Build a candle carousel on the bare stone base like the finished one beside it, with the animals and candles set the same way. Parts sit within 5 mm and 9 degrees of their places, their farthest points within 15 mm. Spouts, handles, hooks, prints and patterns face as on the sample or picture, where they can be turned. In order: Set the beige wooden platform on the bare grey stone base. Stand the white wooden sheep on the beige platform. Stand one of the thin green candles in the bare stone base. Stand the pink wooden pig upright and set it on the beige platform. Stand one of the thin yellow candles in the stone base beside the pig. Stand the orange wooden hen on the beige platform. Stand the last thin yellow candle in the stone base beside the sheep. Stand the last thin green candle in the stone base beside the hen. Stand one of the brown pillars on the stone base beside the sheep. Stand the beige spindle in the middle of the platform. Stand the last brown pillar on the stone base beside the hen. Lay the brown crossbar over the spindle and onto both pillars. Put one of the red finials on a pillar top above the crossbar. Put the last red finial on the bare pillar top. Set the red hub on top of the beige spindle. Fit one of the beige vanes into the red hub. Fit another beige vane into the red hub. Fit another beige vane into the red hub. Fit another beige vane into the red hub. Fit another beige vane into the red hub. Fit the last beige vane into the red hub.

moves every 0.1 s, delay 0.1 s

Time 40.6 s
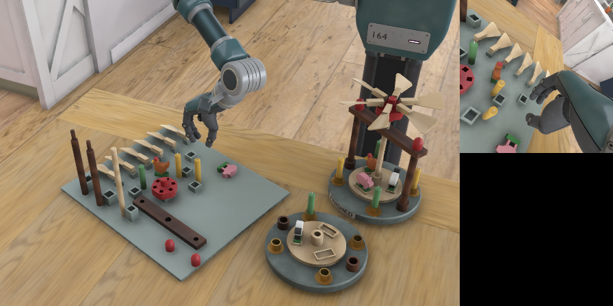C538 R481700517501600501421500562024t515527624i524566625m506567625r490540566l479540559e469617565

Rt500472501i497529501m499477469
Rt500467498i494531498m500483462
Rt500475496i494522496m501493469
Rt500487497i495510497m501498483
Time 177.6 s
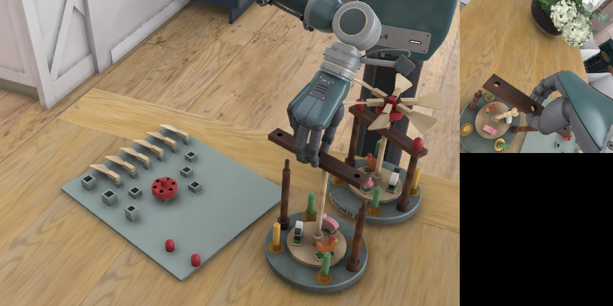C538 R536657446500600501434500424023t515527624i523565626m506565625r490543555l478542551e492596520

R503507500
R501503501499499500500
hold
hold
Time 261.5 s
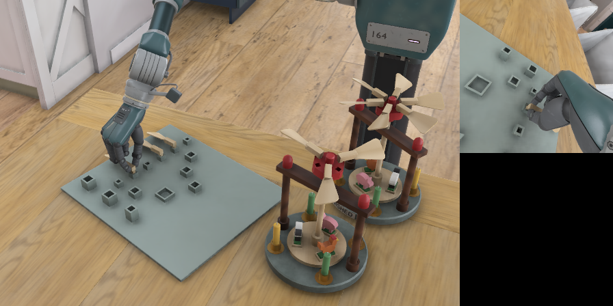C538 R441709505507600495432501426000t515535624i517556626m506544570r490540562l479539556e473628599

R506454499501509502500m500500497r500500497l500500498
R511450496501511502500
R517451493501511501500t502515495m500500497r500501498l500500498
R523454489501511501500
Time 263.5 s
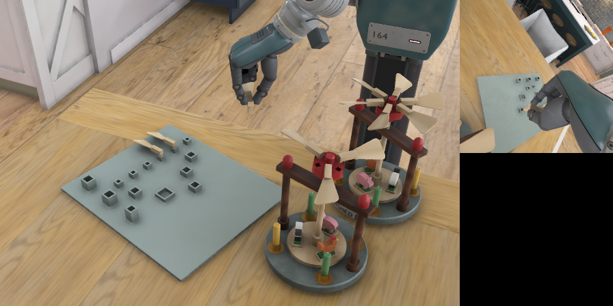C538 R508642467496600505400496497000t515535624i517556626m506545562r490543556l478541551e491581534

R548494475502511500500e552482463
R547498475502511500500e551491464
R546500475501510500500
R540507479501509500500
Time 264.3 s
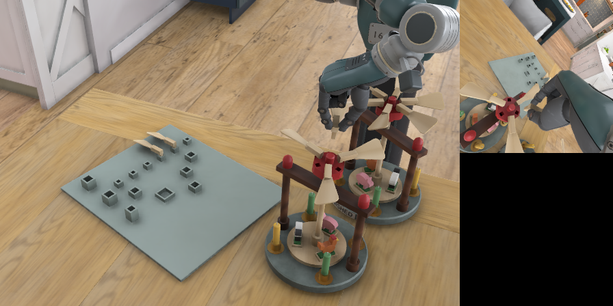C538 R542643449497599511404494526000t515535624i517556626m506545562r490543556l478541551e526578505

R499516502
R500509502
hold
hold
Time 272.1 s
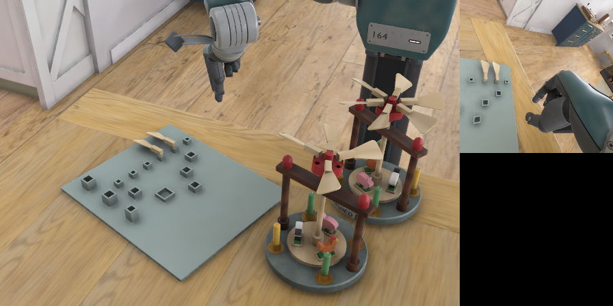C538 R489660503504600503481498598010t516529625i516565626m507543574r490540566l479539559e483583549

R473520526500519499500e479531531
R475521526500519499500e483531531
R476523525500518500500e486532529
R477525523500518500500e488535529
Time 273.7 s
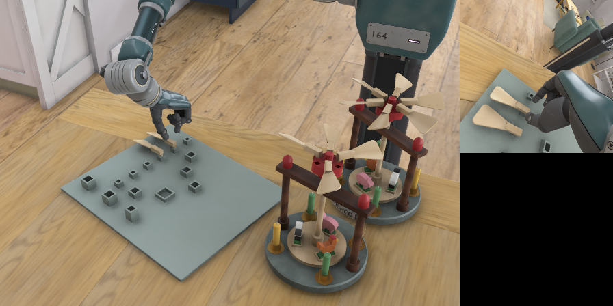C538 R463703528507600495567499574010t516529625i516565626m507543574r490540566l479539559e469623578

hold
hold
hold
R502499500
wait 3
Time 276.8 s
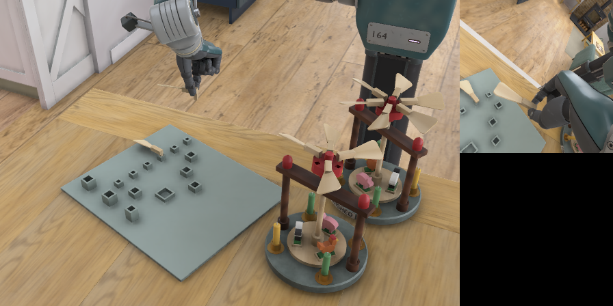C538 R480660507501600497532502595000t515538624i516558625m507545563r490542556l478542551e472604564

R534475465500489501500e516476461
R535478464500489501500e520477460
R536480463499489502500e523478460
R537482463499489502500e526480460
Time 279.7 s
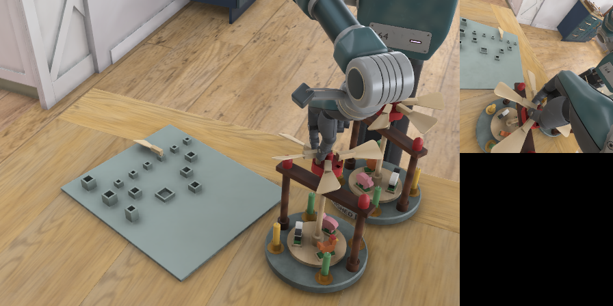C538 R534652444495600498474501597000t515538624i516558625m507545563r490542556l478542551e527591497

hold
hold
hold
R501502501
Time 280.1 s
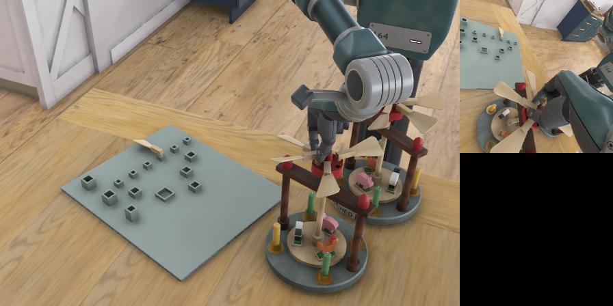C538 R534653443495600498474501597000t516537624i516557625m507545563r490543556l478542551e527591497

R500503502
hold
hold
hold
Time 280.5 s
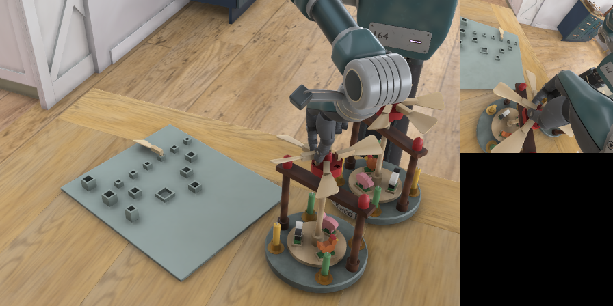C538 R534653444495600498474501597000t516537624i516557625m507545563r490543556l478542551e527591497

R501503501
hold
hold
hold
R502501501
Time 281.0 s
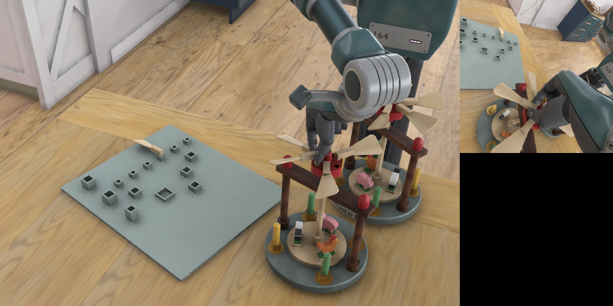C538 R533653444495600498474501597000t516537624i516557625m507545563r490543556l478542551e527591497

R502499501
R503497501
R504496501
hold
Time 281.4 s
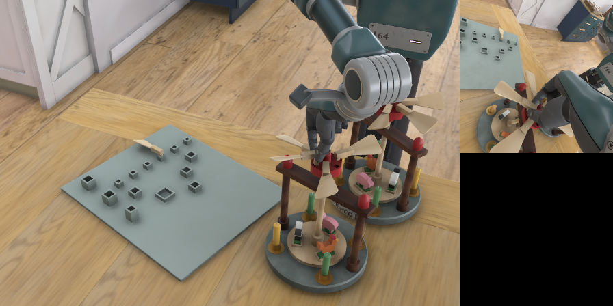C538 R534653444495600498474501597000t516537624i516557625m507545563r490543556l478542551e527591497

hold
hold
hold
Rt501515495i503484494
hold
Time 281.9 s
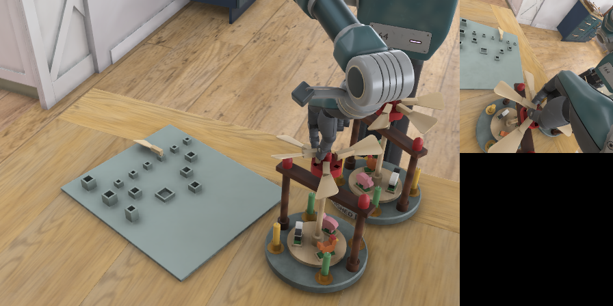C538 R534652444495600498474501597000t516537624i516557625m507545563r490543556l478542551e527591497

hold
hold
R499502501501499498500e503500499
R497503500503498495500e505501498
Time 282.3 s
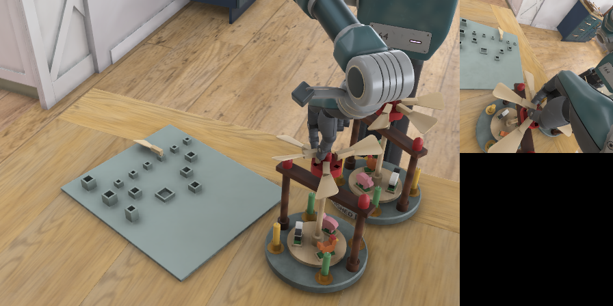C538 R534652444495600498474501597000t515537624i517557625m507545563r490543556l478542551e527591497

R498503499502498496500
R500503500
R501502501
R501502501
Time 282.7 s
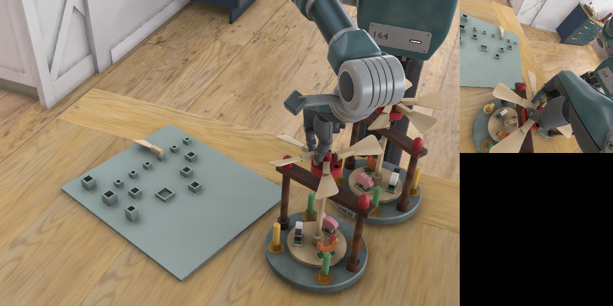C538 R533653443500600501472499596000t515537624i517557625m507545563r490543556l478542551e528591497

R501503501
R501503501
hold
R502502501
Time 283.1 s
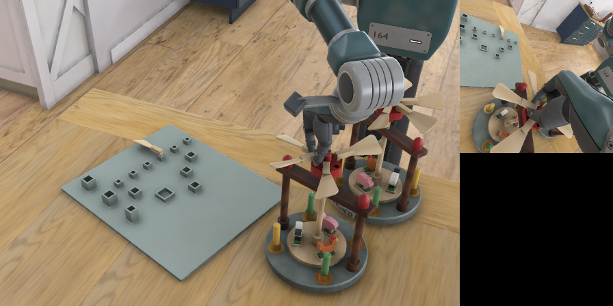C538 R533654443500600500472500596000t515537624i517557625m507545563r490543556l478542551e528591497

hold
hold
R501505500501501501500
R501508499501502501500
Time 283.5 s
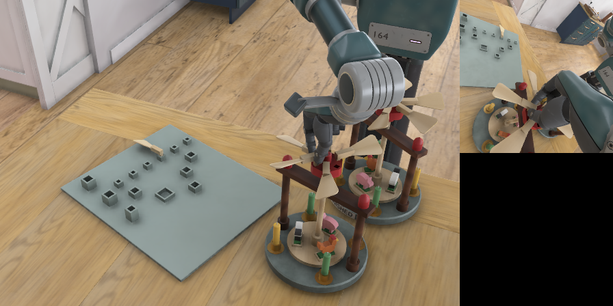C538 R533654443500600500472500596000t515537624i517557625m507545563r490543556l478542551e528591497

R501507500
hold
R501503501
hold
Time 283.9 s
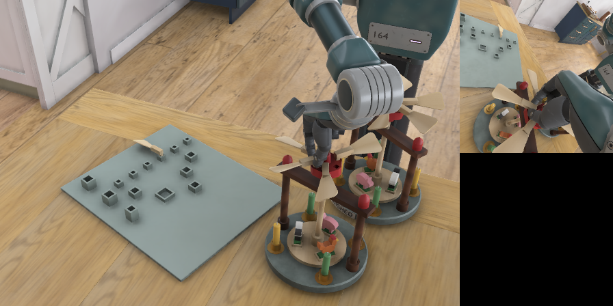C538 R533655443499600501474499596000t515537624i517557625m507545563r490543556l478542551e528593496

Rt503515495
hold
R501504501500500499500
R501505501
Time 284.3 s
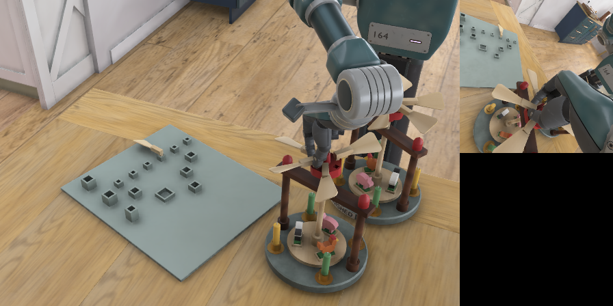C538 R533656443499600501474499596000t515537624i517557625m507545563r490543556l478542551e528593496

R501506501500501498500
R501507501500501498500e495508498
hold
hold
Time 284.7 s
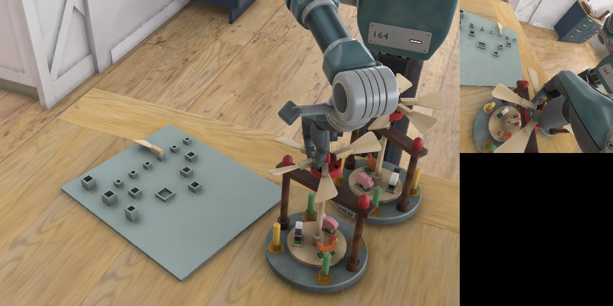C538 R533657443502600501475499597000t516537624i517557625m507545563r490543556l478542551e526594496

hold
R503502501t502511497i501488496
R502501501t500504499i500496499
R502500501t500499500i500501500
hold
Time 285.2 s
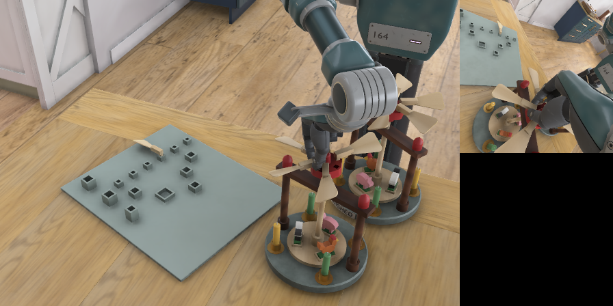C538 R533657443502600501475499597000t515536625i516558626m507545563r490543556l478542551e526595496

R502500501t500498500i500502500
Ri500502500
Rt501498500
hold
R501499501t500498500i500502500e505497499
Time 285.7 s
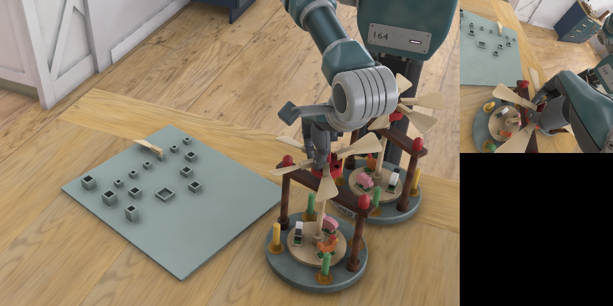C538 R533657443502600501475499597004t516533625i516560625m507545563r490543556l478542551e526595496

R500491501t499496500i499505500m500499504r500499502l501498502e510490501
R499482503500500500500r500498506l500499502e512484503
R497481513i499502500m500498505r500499505l500499504e497481510
R494485526m500500506l500499503e477482518
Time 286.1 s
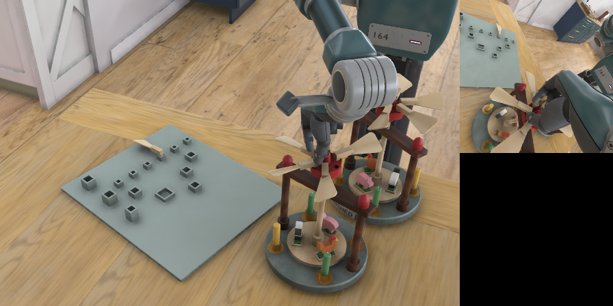C538 R532651444502600501474499597010t515530625i516565625m507544566r490541560l478541553e529590497

R488490539500501500500r500500502l501498504e462482528
R483494548500502500500m499501504r500500502
R480499552500503500500r500500502l501499504
R478503552500504500500m500500502r500500502l500500502
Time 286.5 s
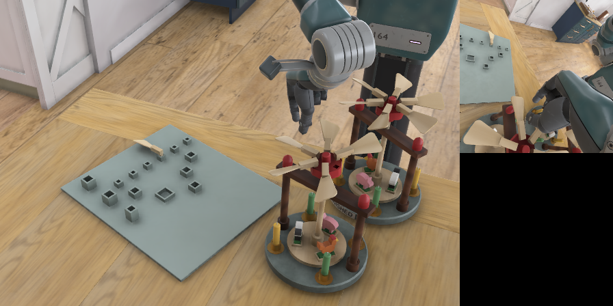C538 R526647461502600501476500597010t515529624i515565625m506544572r490541563l479539557e515581509

R475506549501505500500m500500502l500500502
R473507547501506500500r500499501e469493540
R470510545501507500500r500499501e471497541
R468511544501508500500e471502541
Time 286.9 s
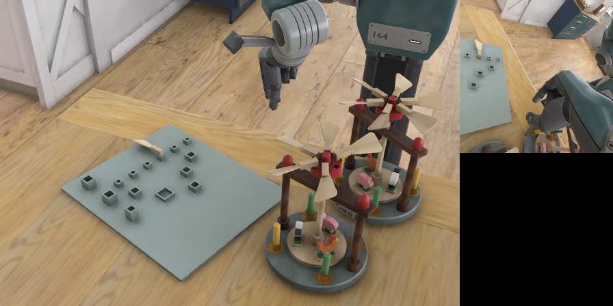C538 R515650483503600501484500599010t515529625i515565625m506543574r490541565l478539560e499577527

R465513541501509499500r500500501e470509541
R464515538500510499500e467521542
R462518535500511500500e468528542
R461520533500512500500e471533539
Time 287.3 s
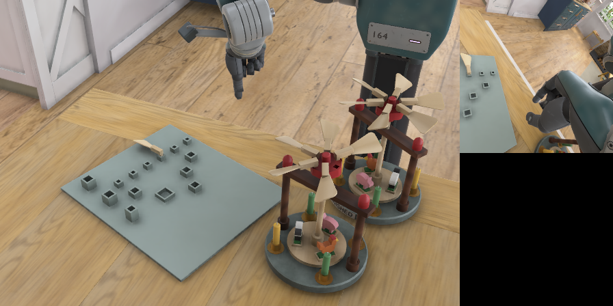C538 R499656500504600500498500600010t515529625i515565625m506543574r490540566l478539560e485581546

R460522529500513500500e475533538
R460524526500513500500e479537535
R459526523500514500500e485533530
R459529521500515500500e488534525
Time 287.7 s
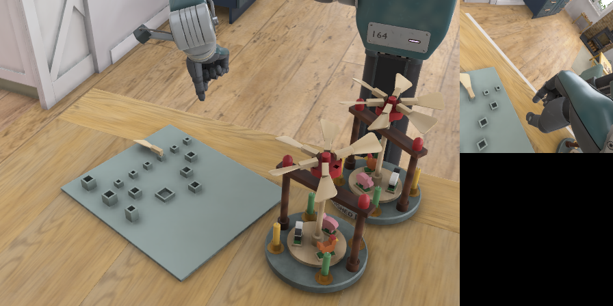C538 R481666513505600499518500598010t515529624i515565625m506543574r490540566l478539560e474597562

R461533517500516500500e491530518
R463537514500518499500e494527511
R467540509499518499500e496522504
R472543506499518500500e496524498
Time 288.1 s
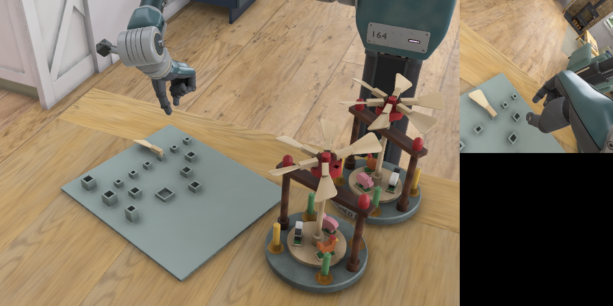C538 R463681520507600498542499591010t515529625i515565625m506543574r490540566l478539560e470610570

R481543503499518500500e497521495
R489542501499517500500e498521495
R496532499499512500500
R500522499499507500500
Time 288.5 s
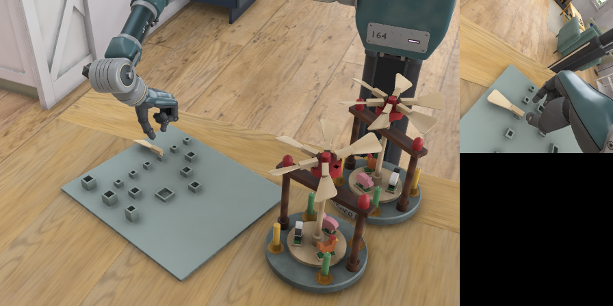C538 R455699521506600496564499577010t515529625i515565625m506543574r490540566l478539560e469620569

R501510499499503500500
hold
R502500501
hold
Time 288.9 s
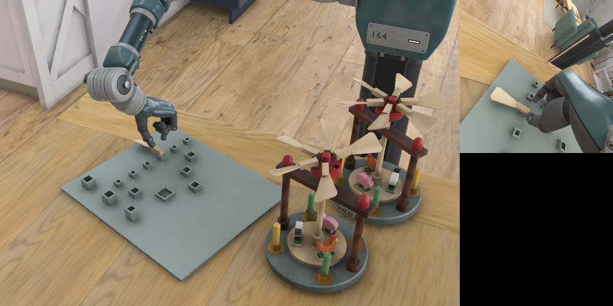C538 R455703521507600495567499574010t515529625i515565625m506543574r490540566l478539560e469622567

R501501500
R502507499
R502514499t500503500i500497500
R502516499499500501500t500505500i500495500
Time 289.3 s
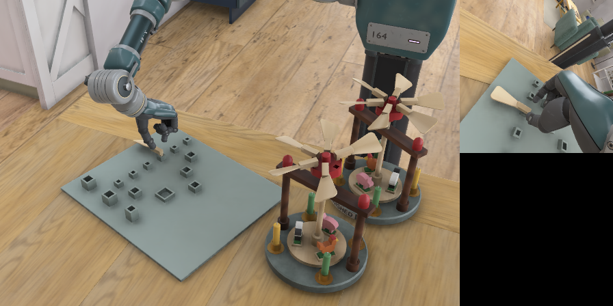C538 R455705521507600495567499574010t515529625i515565625m506543574r490540566l478539560e469623567

R502514499t500505500i500495500
R502508500t500505500i500494500
Rt500505500i501495500
Rt500501500i500497500
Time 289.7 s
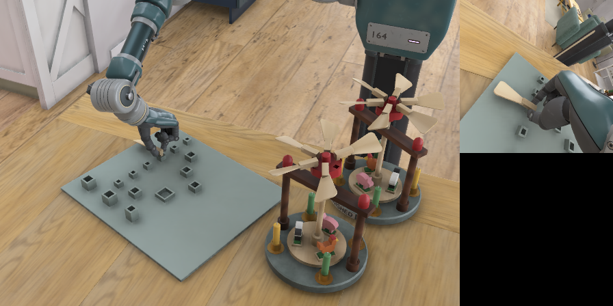C538 R456710520506600494567500574001t515535625i516559626m506544574r490540566l478539560e469624565

Rt501506498i501493498m500500499r500500499l501500499
Rt501512495i502488495m500500497r500500497l501500497
Rt502516494i503484493
R501499501i503485494m500500497r500500497l501500497
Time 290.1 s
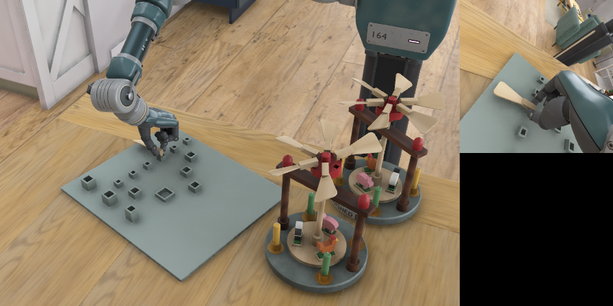C538 R456710520506600494567500574000t515536624i516557625m506544572r490540564l479539558e469624565

R501490501500499500500t502516494i503485494m500500497r500500497l501501497
R500480501500497500500m500500497
R500472501500491501500t502516495m500500497r500500497l500500498
R501468501501485501500t502515495i502484494m500500497l500500498
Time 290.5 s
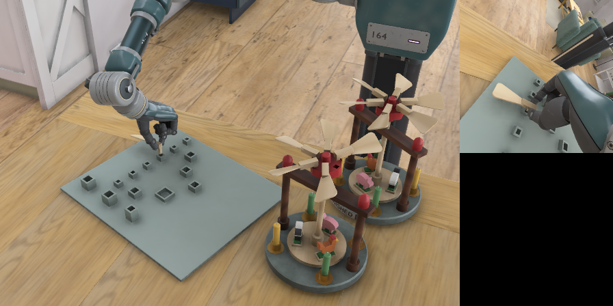C538 R455704520506600494565500576000t515537624i517557625m506544569r490540561l479540555e469623567

R503467499501482501500m500500497r500501497l500500498
R504467498500481501500
R506467497500481502500m500500497r500501498l500501499
R507468495500481502500e502484500
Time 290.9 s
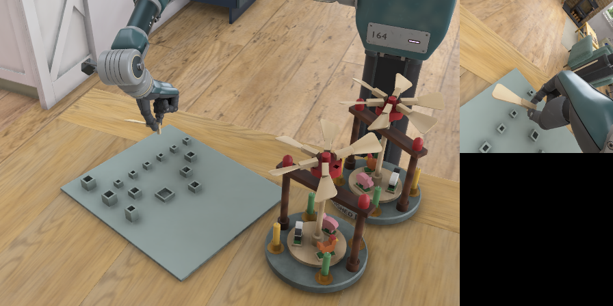C538 R456690520506600496542501591000t515536624i517557626m506544565r490541558l479540553e469619569

R509468493500481501500e502484497
R511469491500481501500m500501499r499501499l500501499
R512471490501481501500e503483494
R514471489500481501500e505475491
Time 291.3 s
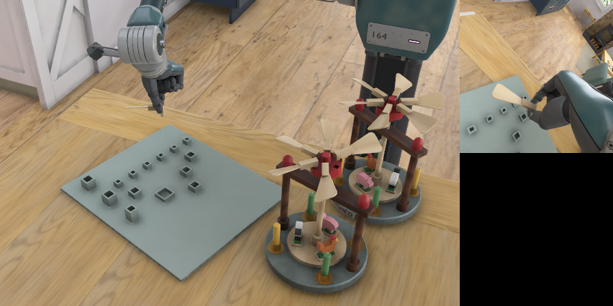C538 R460676516505600497514502599000t515537624i517557626m506544563r490542557l478541551e470613569

R516472488500481501500e507471491
R517474487500481501500e507475490
R518475485500481501500e507478489
R519477484499482501500e508479489
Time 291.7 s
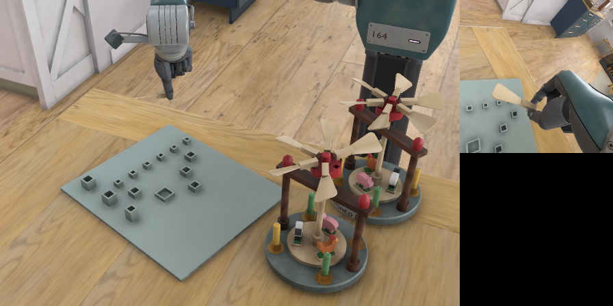C538 R466664510505600499484502599000t515537624i517557626m506545563r490542556l478541551e472602565

R520478483499482501500e508481489
R520479483500481501500t503515495r500501499e508483489
R521481482500481500500e508484488
R523482481499481500500e508485488
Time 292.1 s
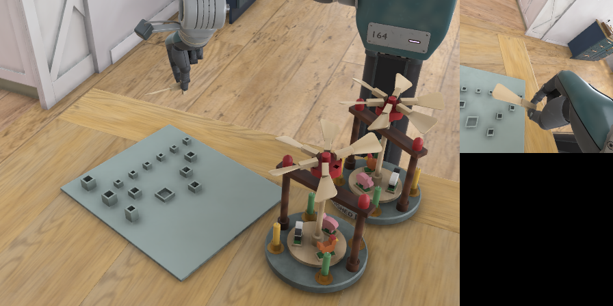C538 R474654503504600499457502590000t515536624i517557626m506545563r490543556l478541551e476594560

R523483481498481500500e509485488
R523484481499481501500
R524485480499481501500
R524486479499481500500
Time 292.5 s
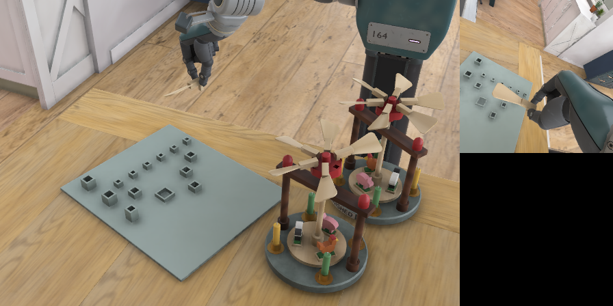C538 R484646494503600499433503574000t516536624i517557626m506545563r490543556l478541551e479587554

R524488480499481500500
R525489480499482500500
R526490479499482500500
R525491478499481500500e512488488
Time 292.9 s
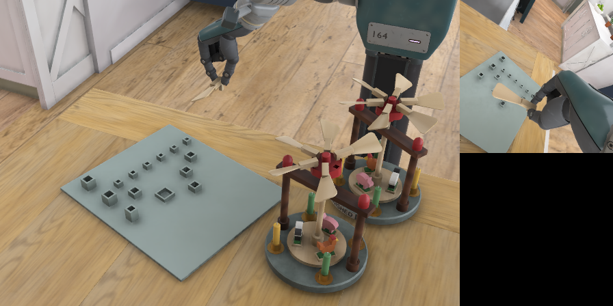C538 R494641484504600498415504552000t516536624i517557626m506545563r490543556l478541551e484583548

R525492478499481499500t504515495e516482490
R526492479499481499500e517482491
R526494479498481500500e514489490
R526495478498481500500
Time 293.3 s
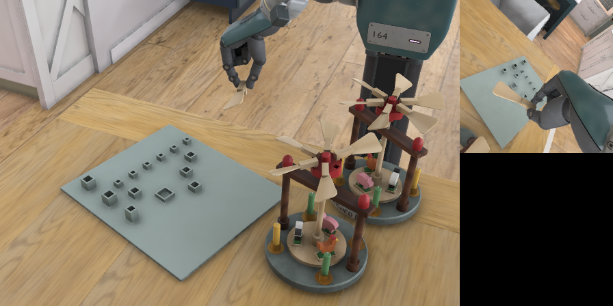C538 R505637474505600498403505526000t517536624i517557626m506545563r490543556l478541551e490577542

R526497478499481499500
R526498478499481499500
R526499478499481499500
R527500478499481500500
